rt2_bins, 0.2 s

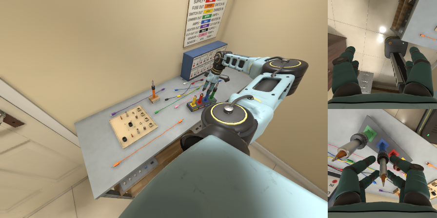R 235 -707 134, 9 3 -100, -23 97 0, 28, tips 19 -21 130, 19 23 131, -19 13 129, -19 -12 129. L 391 268 328, 0 0 -100, 0 -100 0, 112, tips 19 66 131, 19 -66 131, -19 -66 131, -19 66 131. Base. Head -52 50. Camera 100 -62 618, 40 -51 -76, -78 -62 0

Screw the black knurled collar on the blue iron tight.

0 125 133 128 128 128 212 189 128 129 129 128 127 128 128 130 129 128 126 129 128 128 128 128 128 128 0 128 128 128 128 128 128 128 128 128 128 128 128 128 128 128 128 128
